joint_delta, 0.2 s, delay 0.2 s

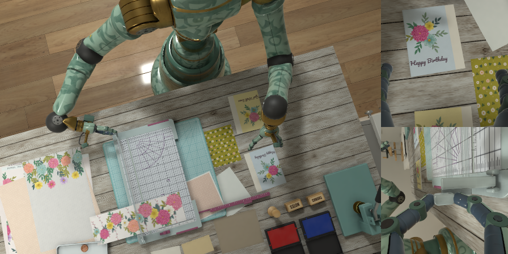R joints -7 42 39 85 110 -99 86, 300 -368 830, 39 83 -39, 0 -43 -90, 13, tips 0 -13 96, 0 12 97. L joints 44 15 -26 111 21 -103 114, 484 89 888, 57 -10 -82, -17 -98 1, 83, tips 0 50 96, 0 -49 97. Torso joints 302. Camera 460 -160 1807, -11 4 -99, 28 96 1

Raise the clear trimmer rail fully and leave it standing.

R548535420313662453455487t500508496i500484493 L501500500501501498500500t500500501i500500500 T499
